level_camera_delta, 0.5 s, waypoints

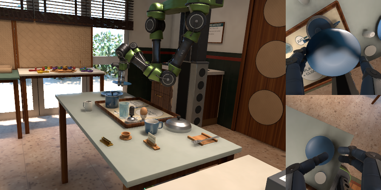R -194 241 1952, -38 90 21, 49 0 87, 20, tips 0 -19 129, 12 18 130, -12 18 130. L -134 271 1544, -4 100 3, 4 -2 100, 126, tips 0 76 145, 12 -72 146, -12 -73 147. Base. Camera 448, 1 23 97, 100 -5 0

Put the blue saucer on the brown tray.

R500500500500500500500t500500500i500501500m500501500 L575574572499519497491t500494502i500505502m500504501 B500500500
